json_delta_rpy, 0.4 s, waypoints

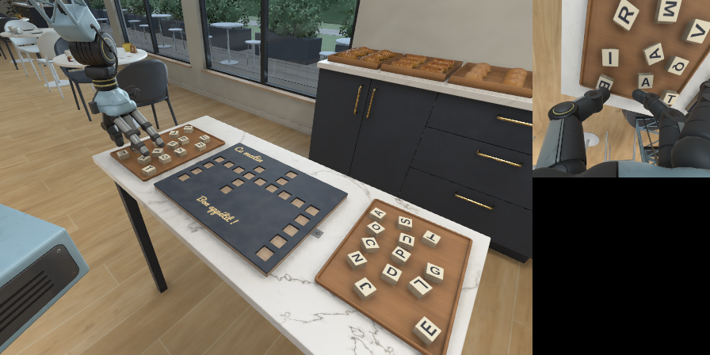R 607 289 71, 0 0 -100, -10 -99 0, 37, tips 0 -31 176, 30 125 157, 0 29 178, -30 125 157. Camera 58 -404 485, 76 29 -58, 36 -93 1

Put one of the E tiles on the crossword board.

{"arm": {"position": {"x": 4.2, "y": 34.3, "z": -15.4}, "rotation": {"roll": 0.1, "pitch": -0.4, "yaw": -22.4}, "thumb": {"thumb_x": 0.0, "thumb_y": 0.1, "thumb_z": -0.2}, "index": {"index_x": 0.0, "index_y": 0.4, "index_z": -0.2}, "middle": {"middle_x": 0.0, "middle_y": 0.1, "middle_z": -0.1}, "ring": {"ring_x": 0.0, "ring_y": 0.1, "ring_z": -0.1}}}
